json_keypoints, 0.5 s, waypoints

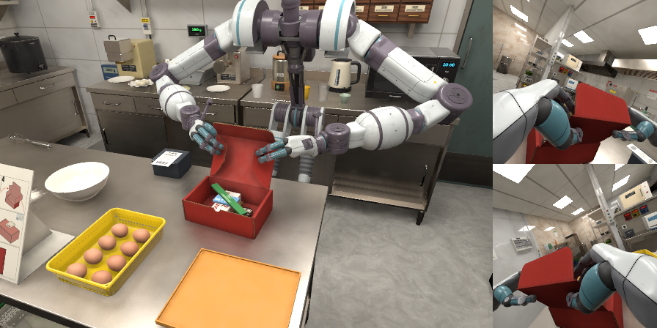R 592 -77 988, 16 89 -42, 93 1 37, 27, tips 21 34 152, 29 81 154, 6 81 154. L 589 80 988, 17 -89 -42, -93 0 -37, 25, tips 21 -36 152, 30 -82 154, 6 -80 153. Base. Camera 1443 409 1464, -79 -37 -49, -41 91 -2
{"right": {"points": [572.5, -184.2, 1037.7, 570.0, -77.0, 978.9, 613.5, -76.7, 996.4], "thumb": [21.5, 33.8, 152.5], "index": [29.3, 81.3, 154.5], "middle": [6.2, 80.7, 153.9]}, "left": {"points": [569.1, 187.5, 1038.6, 568.1, 80.5, 979.8, 609.8, 80.4, 996.4], "thumb": [21.0, -35.7, 151.9], "index": [29.7, -81.9, 153.8], "middle": [6.0, -80.2, 153.2]}, "base": [0.0, 0.0, 0.000]}

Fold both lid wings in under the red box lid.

{"right": {"points": [572.5, -183.7, 1037.7, 582.3, -76.5, 983.8, 600.9, -76.3, 991.3], "thumb": [22.3, 44.0, 150.4], "index": [29.3, 71.5, 152.4], "middle": [6.2, 75.7, 152.9]}, "left": {"points": [569.1, 187.2, 1038.5, 579.6, 80.2, 984.3, 598.3, 80.1, 991.7], "thumb": [22.7, -45.9, 150.5], "index": [29.8, -73.4, 152.5], "middle": [6.0, -75.3, 153.0]}}
